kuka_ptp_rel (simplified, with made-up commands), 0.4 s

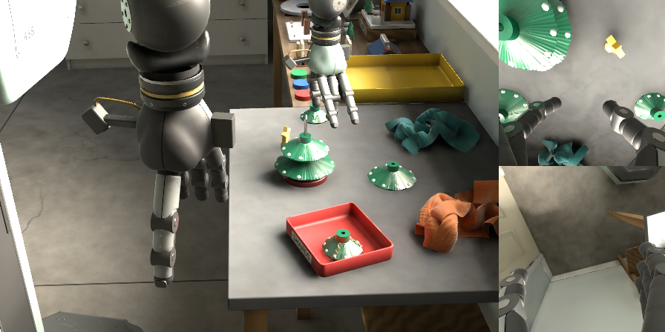R joints -23 135 18 101 -69 37 35, 492 -437 1056, 0 0 -100, 0 100 0, 126, tips 0 -75 145, 23 74 147, 0 74 147, -23 74 147. L joints 107 42 -126 89 -66 13 76, 576 314 849, 0 -1 -100, -50 86 -1, 49, tips 0 34 145, 23 -102 129, 0 -32 146, -23 -102 130. Torso joints 682. Camera 675 -987 1461, -17 85 -50, 98 19 -2

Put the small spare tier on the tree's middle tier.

R: PTP_REL {A1 -0.07, A2 0.10, A3 0.02, A4 -0.15, A5 -0.01, A6 0.11, A7 -0.06}
L: PTP_REL {A1 0.78, A2 12.32, A3 -1.19, A4 -4.02, A5 -2.63, A6 -0.88, A7 -16.18}
L: GRIP(48.9)
